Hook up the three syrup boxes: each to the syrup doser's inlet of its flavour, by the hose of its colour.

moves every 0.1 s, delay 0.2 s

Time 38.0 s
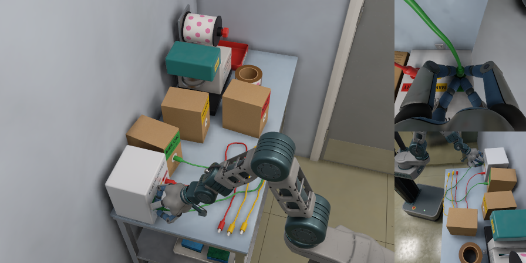C549 R451804434433571522431450448020t500475655i526500656m500514651r487500651e537701405

R515495496
R523489494t500501500i500500501m500505502r494500502
R528478493500499500500t500498502i502500501m500510505r489500505
R529471493500497500500t500496503i503500502m500512506r488500506
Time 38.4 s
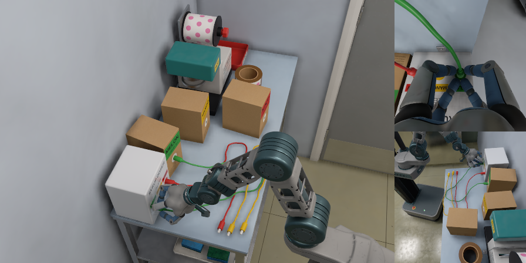C549 R456802432433571522431450448018t500476655i525500656m500513650r487500650e542698403

R529480497500490499500m500510505r490500505
R528494500501484498500t500498501
R528503502501482498500i501500500m500504501r496500501
R530505501500483498500t500499500i501500500e525500530
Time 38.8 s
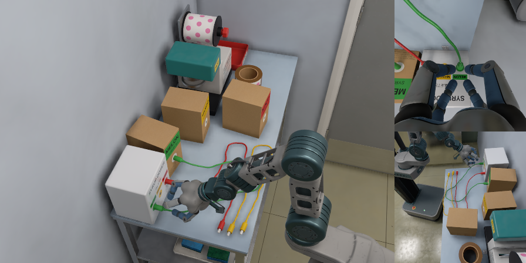C549 R468794430431571516436451441034t500472657i528500657m500525656r474500657e559694403

R528504501500482498500e525501535
R525504502501481498500e521502535
R523503501501480498500e518502532
R526504501500480497500e517503529
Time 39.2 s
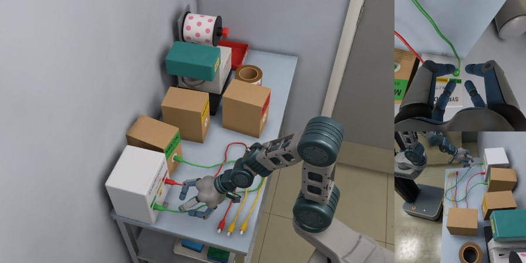C549 R480796430432573499451454426038t500471658i528500658m500528657r472500657e569694416

R528503502500481498500e517504526
R528503501500481498500e515504522
R528504501501481498500
R528504501501481498500
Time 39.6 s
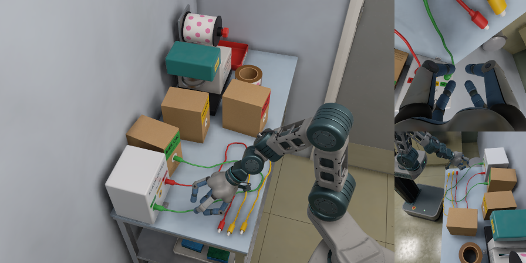C549 R491797429437575482472456415038t500471658i529500658m500528657r472500657e577696426

R527504501501481498500
R527504501500481497500
R525504501500481497500
R522504502501481498500
